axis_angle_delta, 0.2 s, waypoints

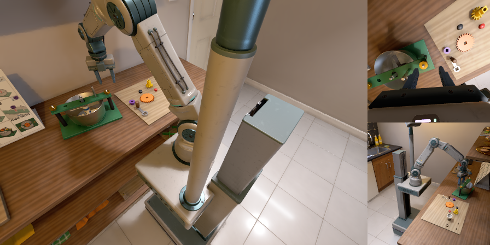R 571 70 199, 2 -1 -100, -48 -88 0, 51. Base. Camera -166 336 678, 43 -52 -74, -72 -69 6

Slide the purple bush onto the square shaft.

position: -1.9 -6.9 -6.4; rotation: 0.03 0.07 1.00 6.7; gripper: 5.1
base: 0.0 0.0 0.0
